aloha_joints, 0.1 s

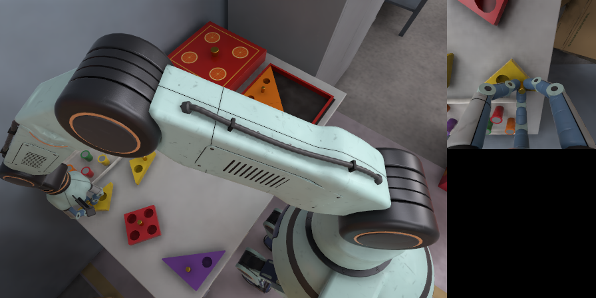R joints -28 53 77 -5 44 -28, 511 291 812, 0 0 -100, 51 86 0, 7, tips 0 -11 145, 11 6 146, -10 5 146. Torso joints 285. Base. Camera 84 231 1514, 30 -37 -88, -79 -61 -1
[-0.495, 0.930, 1.342, -0.081, 0.759, -0.486, 0.05, 0.000, -0.011, 0.145, 0.011, 0.006, 0.146, -0.010, 0.005, 0.146, 0.285, 0.000, 0.000, 0.000]

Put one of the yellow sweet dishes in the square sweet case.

[-0.490, 0.877, 1.375, -0.079, 0.778, -0.489, 0.00, 0.000, -0.001, 0.140, -0.003, -0.001, 0.137, 0.004, -0.002, 0.137, 0.285, 0.000, 0.000, 0.000]
